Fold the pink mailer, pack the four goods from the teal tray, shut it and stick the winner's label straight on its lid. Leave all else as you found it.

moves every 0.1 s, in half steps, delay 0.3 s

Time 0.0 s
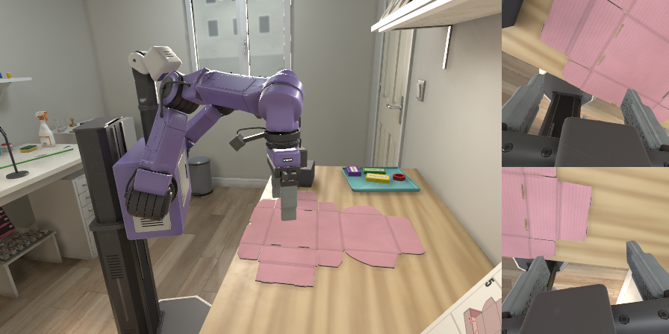C519 R511574395500600500510500401094e451518454 L522575494500600500511500401094e469537557

hold
R500496500 L500498500
R500490500e500490500 L500490500e500490500
R500478500e500478500 L500478500e500478500
R500466500e500464500 L500464500e500464502
R498454500e500456500 L500454500e500456500
R498444500e498450498 L500444500e498450498
R500438500e498448498 L500438500e496446496
R500442500e498448498 L500442500e498446498
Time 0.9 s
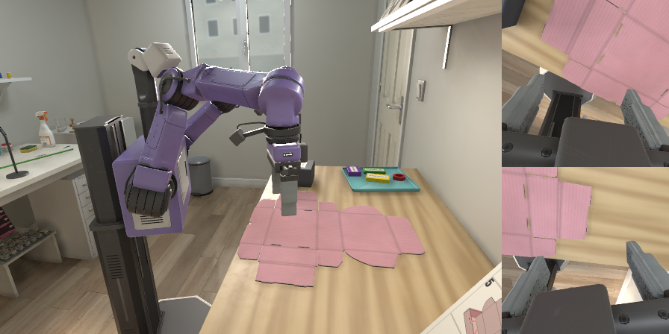C519 R511569395500600500510500401094e451513454 L523571494500600500511500401094e469532557

R500444500e500448500 L498446500e498448498
R500452500e500450500 L498452500e500450502
R500452500e500450500 L500452500e500450502
R500452500e500450500 L500450500e500450500
R500448500e500450500 L500448500e500450500
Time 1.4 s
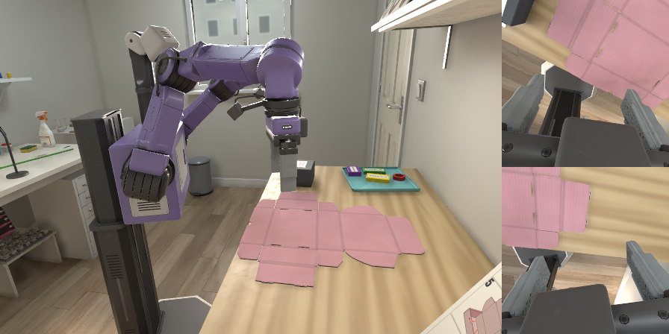C519 R511555395500600500510500401094e451501453 L522557494500600500511500401094e469520556

R500450500e500450500 L500450500e500450500
R500448500e500450500 L500450500e500450500
R500452502e500450500 L500452500e500450502
R500450502e500450500 L500450500e500450502
R500452500e500450502 L500450500e500450502
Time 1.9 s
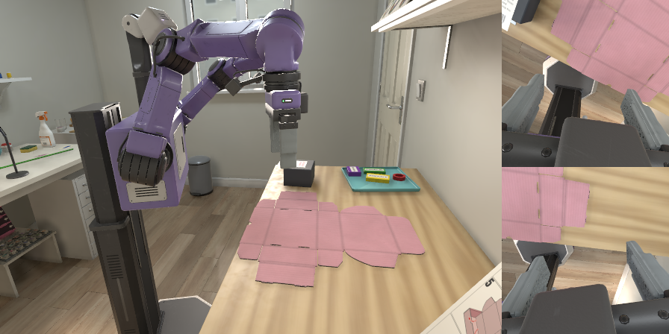C519 R511545395500600500510500401094e451490453 L523547494500600500511500401094e469508556

R500448500e500450500 L500448500e500448500
R500450500e500450500 L498450500e500450500
R500448500e500450500 L498450500e500450500
R498452500e500450500 L500452500e500450502
R500450500e500450500 L500450502e500450500
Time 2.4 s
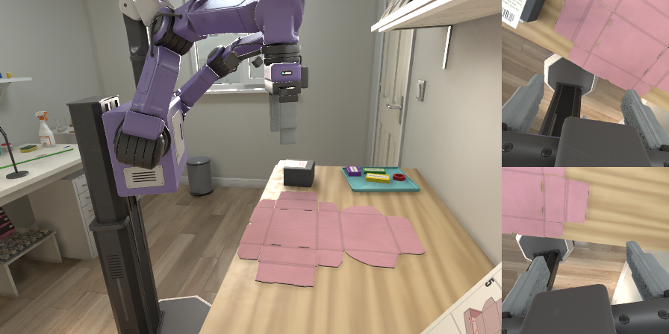C519 R511534395500600500510500401094e451479453 L523535494500600500511500401094e469497556

R500452500e500450500 L500452502e500450500
R500454500e500452502 L500454500e500452502
R498462500e502452504 L500462500e504454506
R500474500e502466504 L500474500e504468506
hold
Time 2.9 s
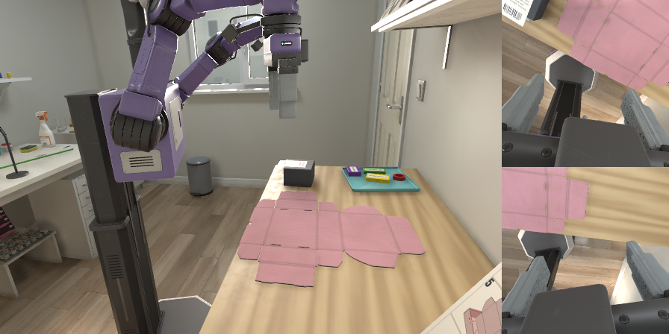C519 R511522395500600500510500401094e451467453 L522524494500600500511500401094e469486556

L500496500
R500498500
hold
hold
hold
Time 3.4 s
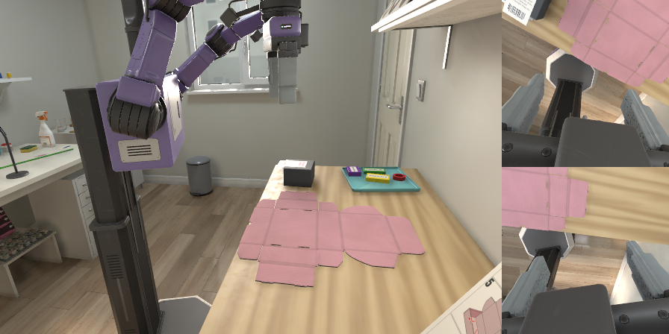C519 R511518395500600500510500401094e451463454 L523520494500600500511500401094e469482557

hold
Re489492489
Re479484477
Re474482472
hold
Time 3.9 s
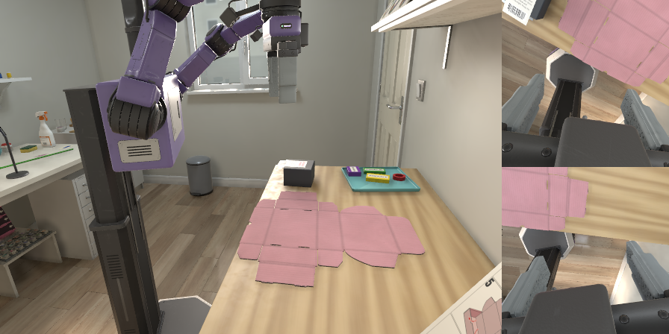C519 R511518395500600500510500401094e451463453 L522520494500600500511500401094e469482557

hold
hold
hold
B496500503
B487500509
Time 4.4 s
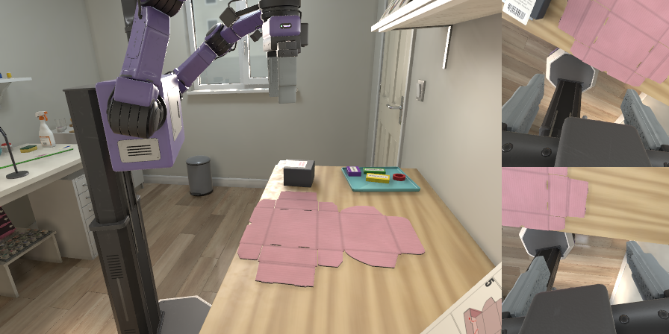C519 R511518395500600500510500401094e448461450 L522520494500600500511500401094e469482557

B474500519
B462499529
R488494503 L488494503 B451498537
R490494505 L490494505 B442498543
B436497546
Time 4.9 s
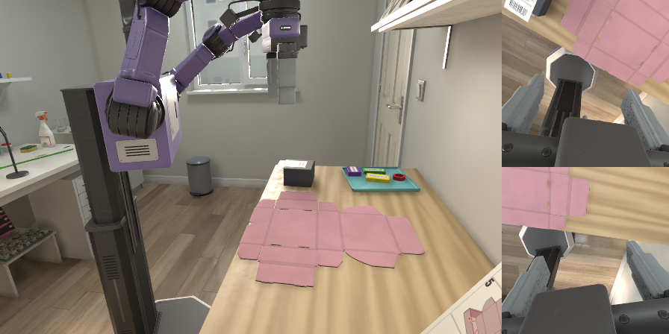C519 R508519398499600500515500401094e441461451 L514521498499600500515500401094e457482559

B433497549
R500500498 B433497548
B435497545
L500500498 B441498543
B449498537
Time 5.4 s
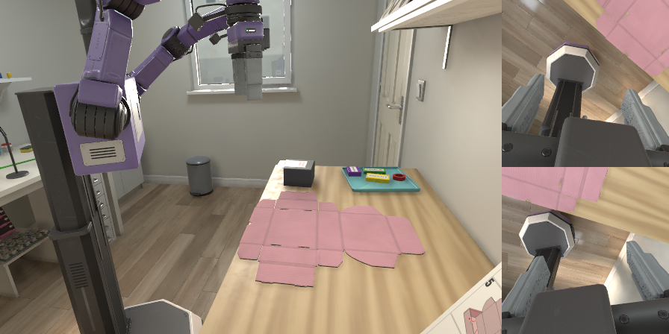C519 R491518411500600500529500404094e415461452 L483520511500600500530500405094e414482561

B459499529
R508504500 B470499521
B484499511
R506504498 L508504500 B495500500
B501500483
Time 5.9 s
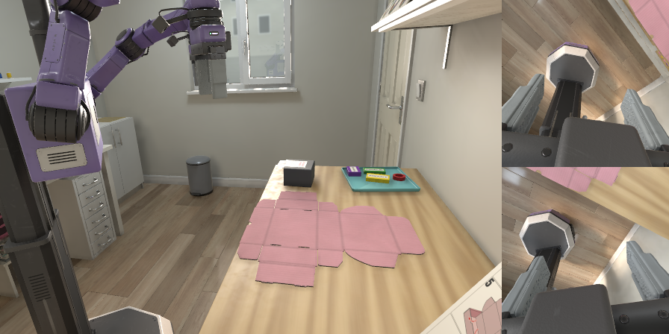C519 R474518419500600500542500409094e396461450 L451519516500600500543500410094e381482558

B501500465
R500500496 L502500496 B501500448
L495496490 B500500437
R493498490 B501500432
B500500433
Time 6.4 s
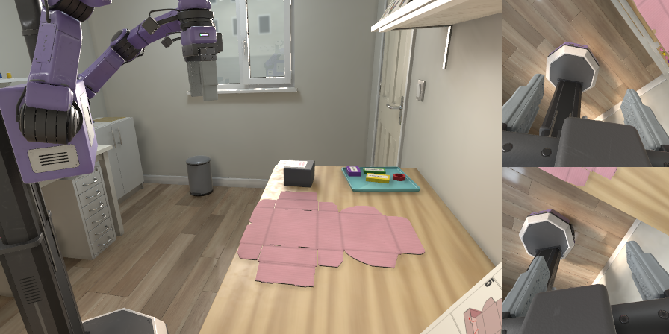C519 R471518411500600500537500407094e393461445 L454520510500600500538500407094e387482554

B501500441
B500500454
R500498506 B501500471
B502500486
L498500504 B510499487
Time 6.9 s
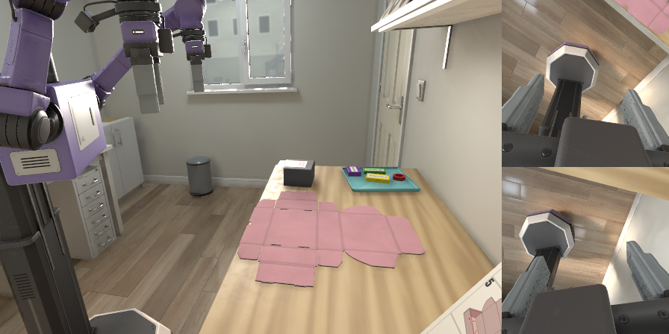C519 R452518382500600500515500401094e385460433 L458520482500600500516500401094e403482541

B524499474
B540498456
L514506495 B552497443
R514508493 B559496434
B561496432
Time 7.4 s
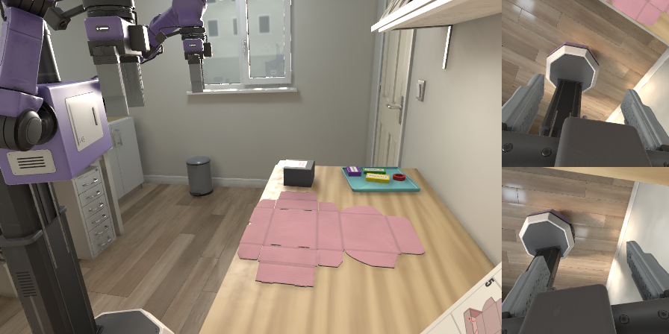C519 R448517374501600500507500400094e390461430 L462519473501600500507500400094e417482536

L498498496 B558496436
B550497444
B538498457
B523499475
R494496504 L494496506
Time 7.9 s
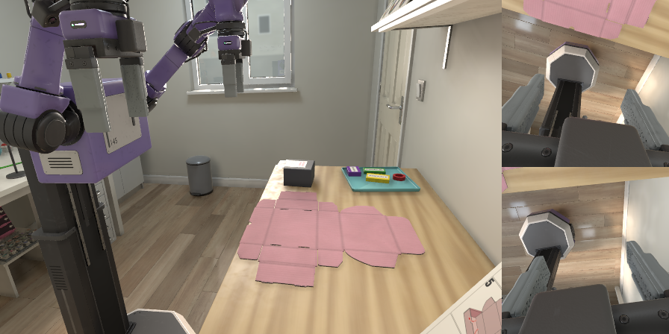C519 R453518348500600500481500402094e407461420 L492520440500600500482500402094e459482516

R495496508
hold
hold
hold
L506504496
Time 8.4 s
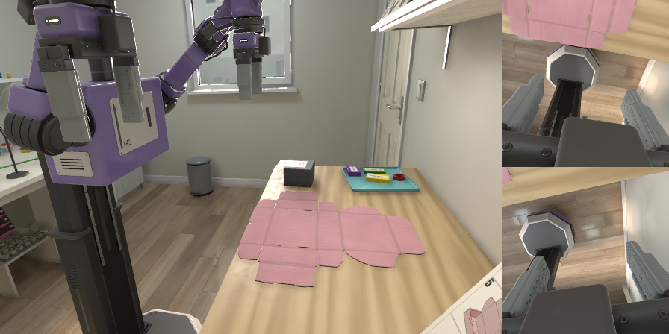C519 R453518345500600500477500403094e411461417 L496520435500600500478500402094e466482511

hold
hold
hold
hold
hold
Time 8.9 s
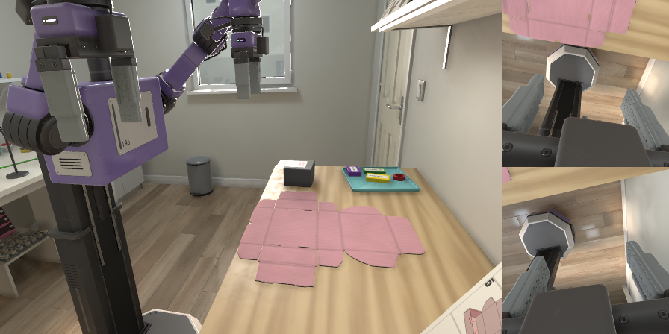C519 R453518344500600500477500403094e410461417 L496520434500600500477500403094e466482511

R502500498
R500500500
L504502504500498498500
L514506505500494496500
L529514508501488490500
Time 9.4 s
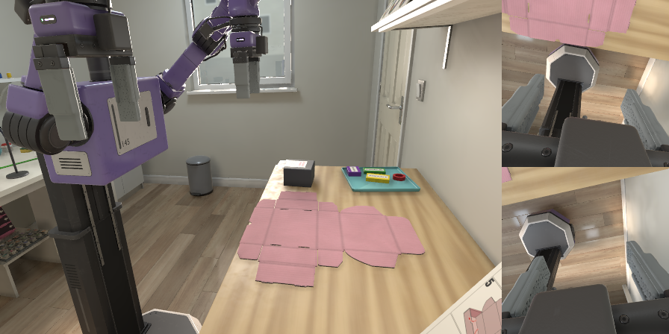C519 R452518344500600500477500403094e410461417 L496520434500600500477500403094e466482511

L545520511501482486500e512512507
L559528516501476480500e519516513
L573532522501470476500e523522517
L586538527498464472500e525524518
L596542532498460466500e525528520
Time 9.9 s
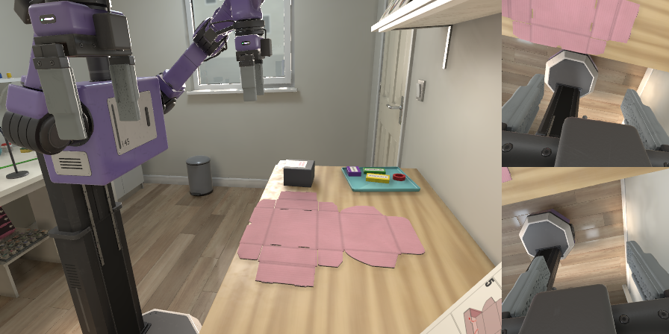C519 R452518344500600500477500403094e410461417 L501523436506600501486502401094e468483513

L606546536496456462500e528532524
L615546539491454456500e532538528
L621546541487454453500e532542532
L623546543483454449500e532548536
L623544543477456445500e530550538
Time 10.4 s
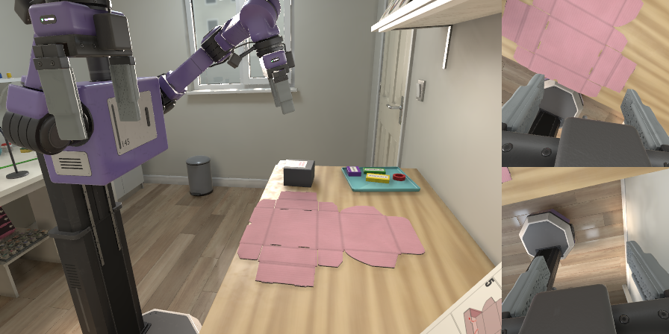C519 R452518344500600500477500403094e410460417 L522532443529595505516500401094e474490517

L621544541472458442500e531556542
R500500500 L618540537466464438500e529560544
L614534531460474436500e527564548
L610524521454486433500e521568555
L601512506452504431500
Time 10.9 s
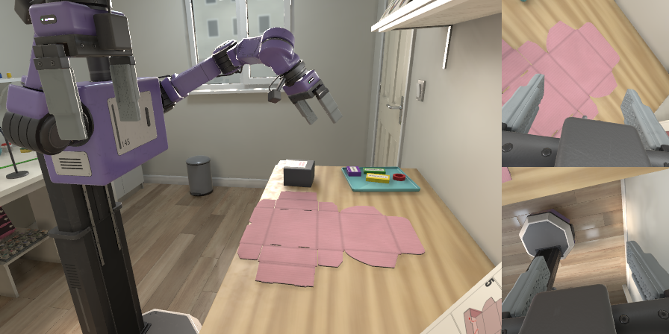C519 R452518344500600500477500403094e410460417 L549542452563577507544472414094e481502526

L585494485456526429500
L560478462472550432500
L533468446492566436500
L506470438515574443500
L486480437533578446500e496524536
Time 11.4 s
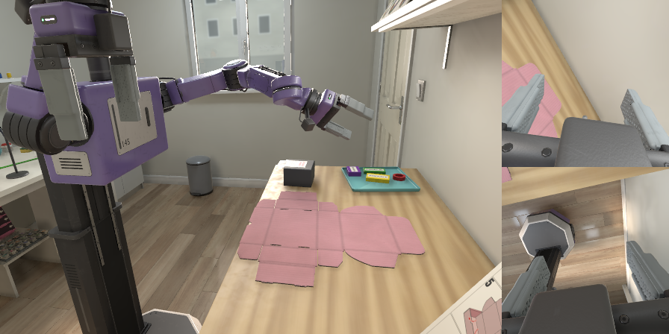C519 R452518344500600500477500403094e410461417 L573545454593535487518428433094e485517537

L470500442547576449500e496518530
L459526452557574454500e496512526
L452554469566570460500e496516526
L449580487572566464500e495514524
L453602511574562469500e495514524
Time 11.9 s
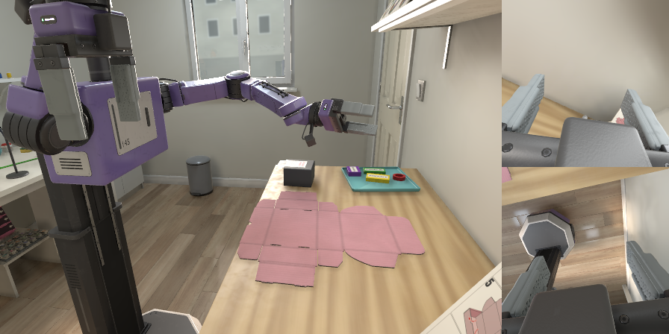C519 R452518344500600500477500403094e410461417 L572541441579506439450447431094e484523544

L456618533579558475500e495510520
L464630558581552479500e495512520
L471632580581546483500e495512520
L478630600581540487500e497510516
L487622615580534491500e495506516
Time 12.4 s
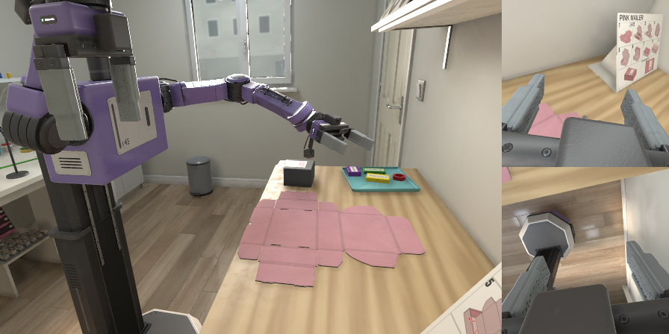C519 R452518344500600500477500403094e410461417 L562562441546532418413500451094e483526550

L494612625578528493500e495510516
L498598630574524495500e497508512
L500582632570520498500e499506510
L502566630566516498500e497500512
L506552624560512498500e498502508
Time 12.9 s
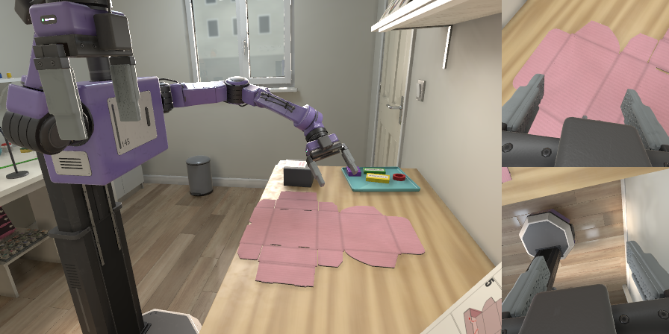C519 R452518344500600500477500403094e410461417 L558592468529578444405529490094e482528554

L507540612552510499500e498502508
L506530598544508499500e498504506
Re500502500 L505520582536506500500e498504506
L502512564530504500500e496502504
L503508546522502501500e500504500
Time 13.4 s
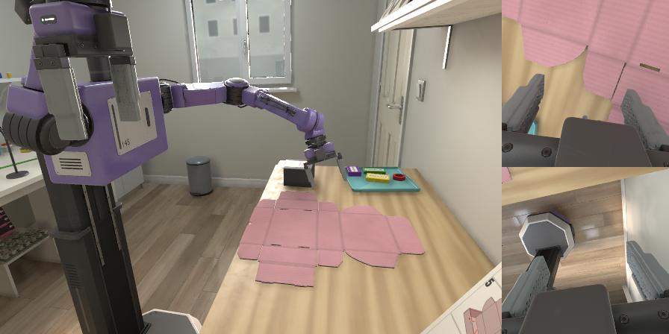C519 R452518344500600500477500403094e410461417 L558604495526595480405529513094e481529556

L502504528
L501502512506500500500
L500500504
hold
hold
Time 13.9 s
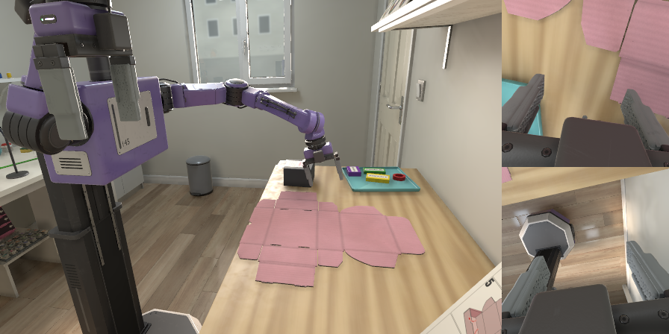C519 R452518344500600500477500403094e410461417 L559606505525597494405526519094e481530557

hold
R500502500
R504508502500500504500
R510522503499498510500e511502491
R518540505499496520500e521506483
R526558506498492528500e531510476 L500500500
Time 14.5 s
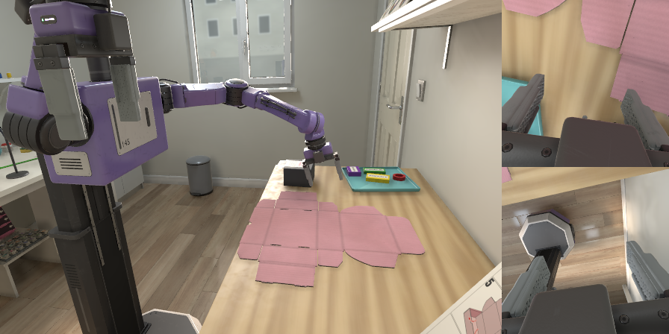C519 R453519344499600500477500403094e411461417 L559606505526597495405526519094e481530557

R535576510496490534500e542516469
R543592513494486538500e550522465
R547606519490482541500e556528459
R554618527488478541500e561538454
R560628534486474539500e565546452
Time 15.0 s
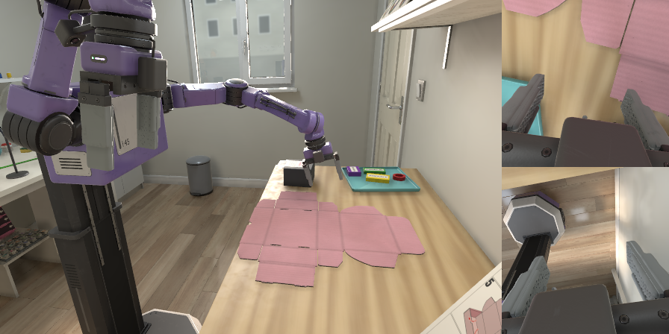C519 R459532346478598497484493402094e418463412 L559606505526597495405526519094e481530557

R569638546486470533500e569554448
R574646558487466525500e567562446
R581648571489464513500e565568444
R585648585492464502500e559576444
R592642599497468490500e555582445
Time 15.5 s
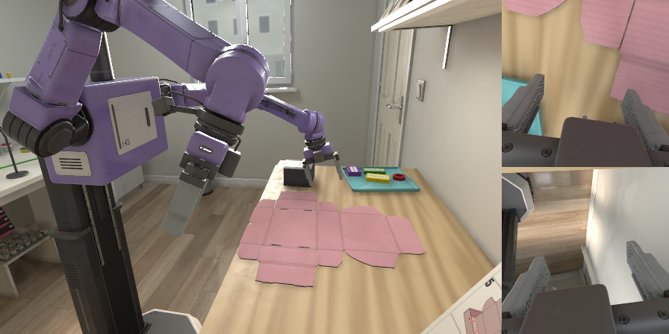C519 R473561355453586480508482402094e433474401 L559606505526597495405526519094e481530557

R595634610503474480500e547588443
R597620618508480469500e539590444
R599602618512488461500e529590446
R599582612517498455500e521588447
R600560600519508451500e513586449
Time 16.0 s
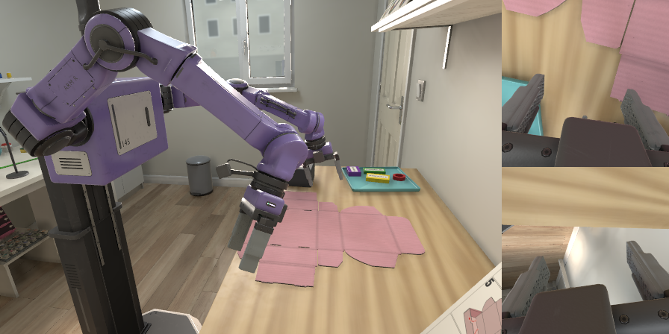C519 R495595379467589469529478407094e446494389 L559606505526597495405526519094e481530557

R599542584521518451500e507584451
R596526564521524453500e501580456
R591514543521528457500e493574458
R581504521522530459500e492566460
R572498502518532463500e488556465
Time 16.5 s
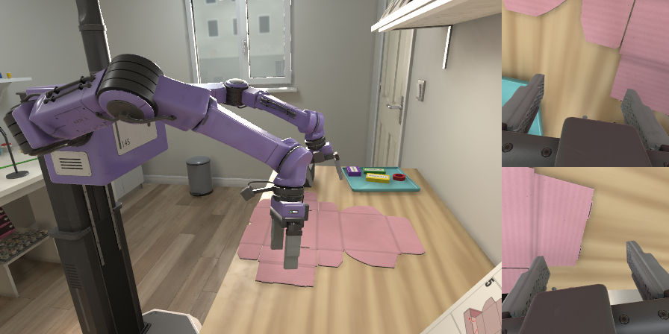C519 R517607399498599484512484402094e449513378 L559606505526597495405526519094e481530557

R564494490516530467500e488552469
R551496483512528473500e488544475
R539496480511522479500e489532479
R529496482507518486500e493520486
R517496487e494514492 Le500506500
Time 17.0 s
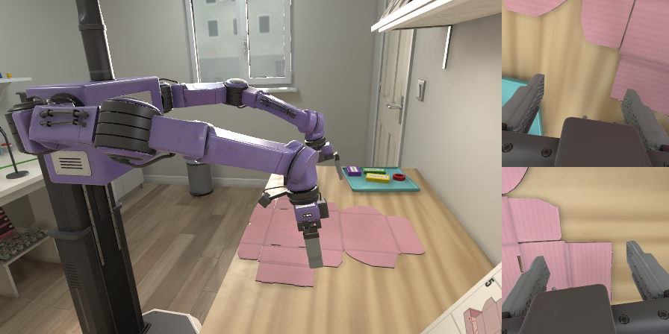C519 R531607399519598493488495401094e447527371 L559606505526597495405526519094e481530557

R508498496502506496500
hold
R500500500
hold
hold
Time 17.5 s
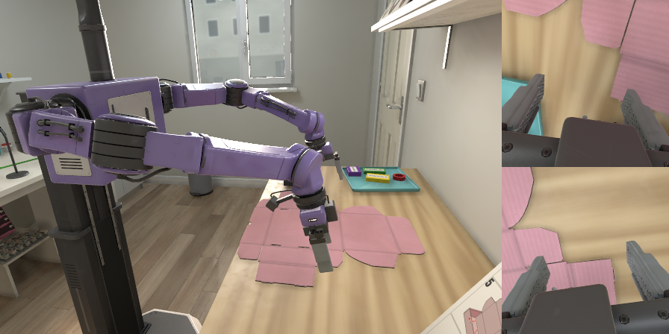C519 R535606397525597495479500402094e446530370 L559606505526597495405526519094e481530557

R500516500500498500460 L500516500500500500460
R500532500500500500460 L500532500500500500460
R498546500500500500460 L500544500500500502460
R500546500500500498460 L500546500500500500467
R500546500500500498460 L500546498
R498544500 L498544498500502500500
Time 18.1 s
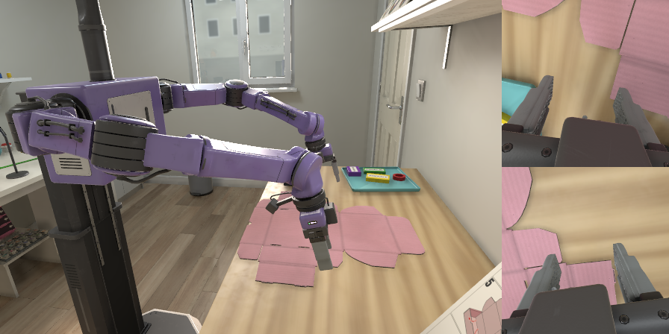C519 R535610396525597495480500402041e447532370 L559609505526597495405526519053e481532556

R496540500e504526508 L498538500
R498534500e498522504 L498534502
R498522500 L498522500
hold
hold
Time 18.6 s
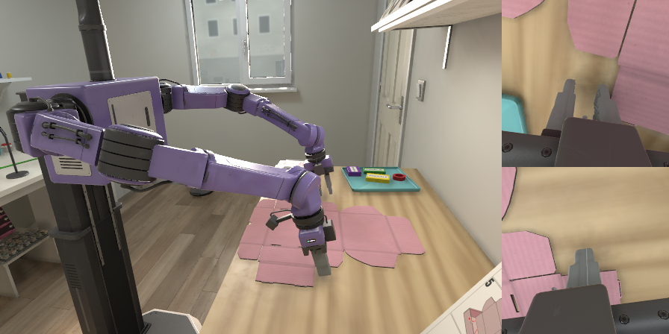C519 R535620396526596495480500402000e447537372 L559619505525597495405525520026e482536554

R494504502 L496506500
R488500503 L490502501
R470498506 L474500504
R453498511 L458500507500502500500
R441498512500502502500 L447500511e483492543
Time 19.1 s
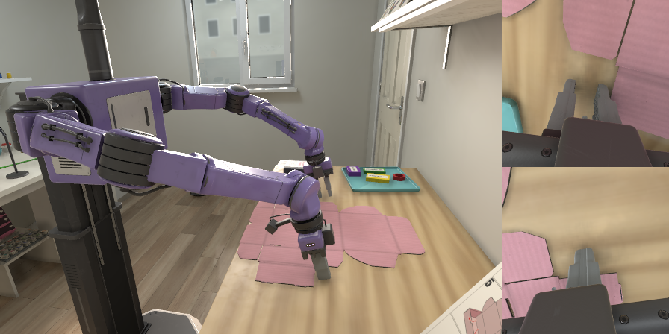C519 R534620396527596495480500402000e447536371 L559620505525597495405526520025e482535554

R443494512 L449498511e482496541
R468478506 L472480508
R494464502 L496462500
R510464497 L508462498
R506480498500500500500 L506480498
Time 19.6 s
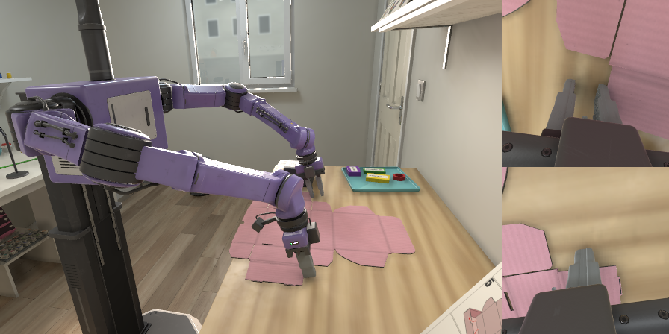C519 R524620399526596494479500402000e442532365 L550619507526597494406526521026e478534562

hold
hold
hold
R504498508500486498500e496510496 L465490484497500488540
R509496515502472498500 L428480468494500474540e471484552
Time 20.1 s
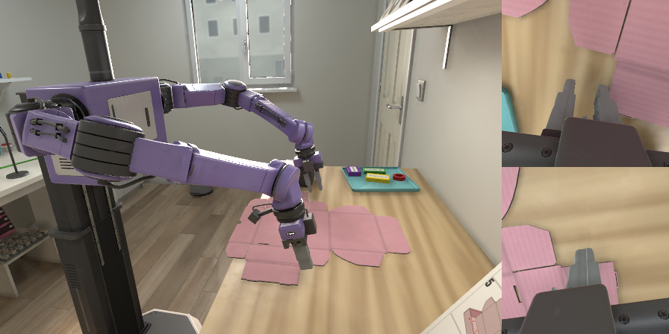C519 R524615398526596494479500402000e442530364 L550614506525597494406526521026e478531562

R511494521502460496500 L397470454492500464539e462482564
R509492523502458496500 L391468453492502462500e463496556
R511490523504458496500e498510498 L391472451492502464500e471504542
R511492521504458496500e500504500 L391478453492500464500
R513494521504458496500e498504500 L391484451492500466500
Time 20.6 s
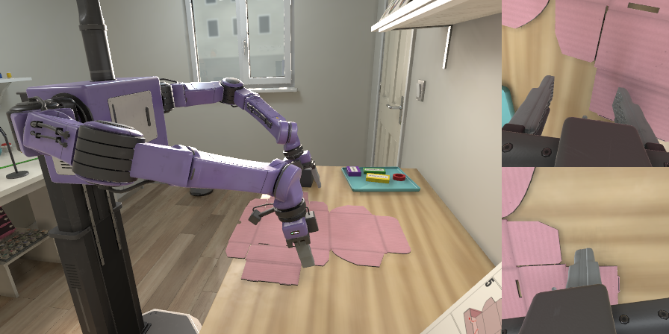C519 R526614401528596500496501400000e442532364 L538610501540591492411541520072e473529572

R511494523502460496500e504510506 L391490453492500466500
R509494523502460496500 L389496453492500466500
R511492523502458496500 L389498453492500466500
R509494521504458496500 L389500453492500468500e523564452
R509492523504458496500 L389500453492500468500
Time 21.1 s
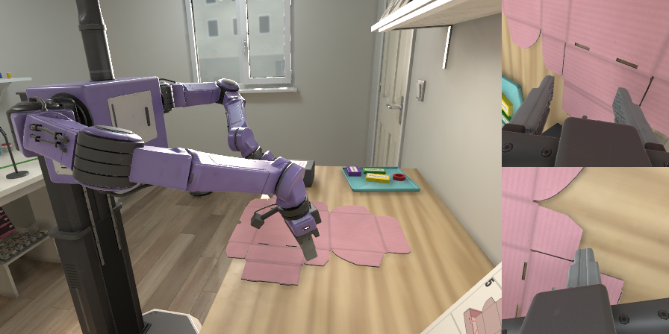C519 R529612406529595511528503404000e442534364 L513606490563577486425564517072e471533574

R509492523502460496500 L393504454492500468500
R509494523502458496500 L401512460492500468500
R509494521502458496500 L430544470492500470500e507586421
R509492521504458496500 L461570482492500472500e509560421
R509492523504458496500 L486562493e510528441
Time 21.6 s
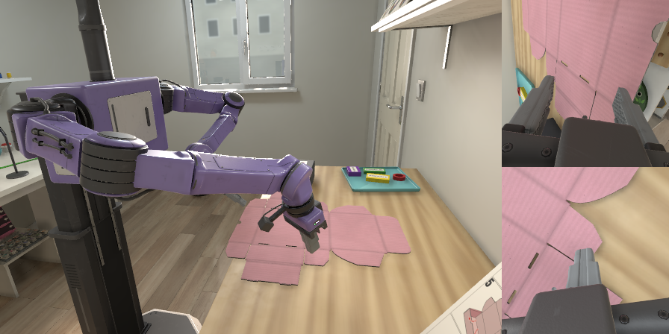C519 R531611412526594522557503418000e443537366 L489606480580557482444582513072e475550561

R509494521502460496500 L496532498500500492500e506510470
R509494523502460496500 L500508500500500498500
R507492524502460496500
R507492522502458496500
R509492519502458496500
